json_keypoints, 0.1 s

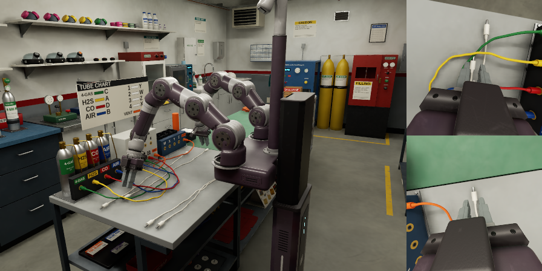R 499 -388 62, 2 -42 -91, -100 -3 -1, 23. L 506 297 64, 2 42 -91, 100 -5 0, 23. Base. Camera -385 1137 623, 49 -83 -28, -87 -50 -2
{"right": {"points": [495.7, -337.8, 171.1, 520.0, -387.5, 62.5, 477.2, -388.8, 62.0]}, "left": {"points": [503.4, 246.1, 172.2, 526.9, 296.0, 63.5, 484.3, 298.2, 63.6]}, "base": [0.0, 0.0, 0.000]}

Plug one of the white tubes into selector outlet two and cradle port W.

{"right": {"points": [498.1, -346.5, 162.1, 520.3, -397.9, 53.9, 477.6, -397.4, 53.3]}, "left": {"points": [505.1, 245.7, 162.0, 526.5, 297.7, 53.9, 483.8, 297.6, 53.8]}, "base": [0.2, 0.0, 0.000]}
